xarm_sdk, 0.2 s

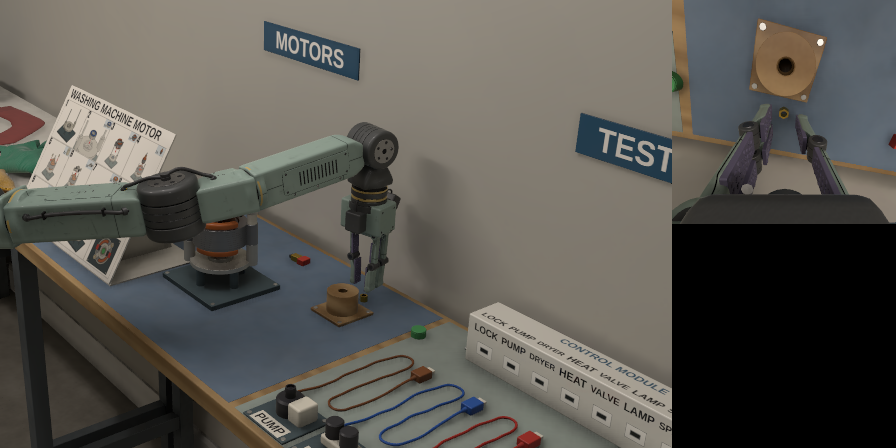R 804 -342 50, 0 0 -100, -22 98 0, 28. Base. Camera -238 -1481 791, 60 70 -38, 77 -64 4
arm.set_servo_cartesian([804.1, -341.6, 49.8, 180.0, -0.1, -167.3])
arm.set_gripper_position(196)
base.move(0.0, 0.0, 0.0)

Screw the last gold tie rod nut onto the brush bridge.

arm.set_servo_cartesian([803.9, -341.6, 29.4, 180.0, -0.1, -168.9])
